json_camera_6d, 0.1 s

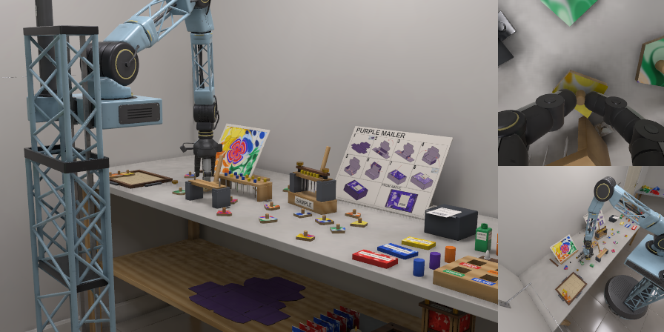R -169 63 2525, 0 98 19, -14 -19 97, 7, tips 0 -17 176, 30 119 162, 0 13 178, -30 119 161. Camera 583, 0 -98 -19
{"arm": {"position": [-0.169, 0.063, 2.525], "rotation": [-0.990, 0.032, -0.140, -0.143, -0.188, 0.972], "gripper": 0.007, "thumb": [0.000, -0.017, 0.176], "index": [0.030, 0.119, 0.162], "middle": [0.000, 0.013, 0.178], "ring": [-0.030, 0.119, 0.161]}}

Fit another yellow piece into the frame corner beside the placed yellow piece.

{"arm": {"position": [-0.180, 0.034, 2.530], "rotation": [-0.971, 0.050, -0.232, -0.238, -0.184, 0.954], "gripper": 0.000, "thumb": [0.000, -0.009, 0.173], "index": [0.030, 0.111, 0.168], "middle": [0.000, 0.004, 0.175], "ring": [-0.030, 0.111, 0.167]}}
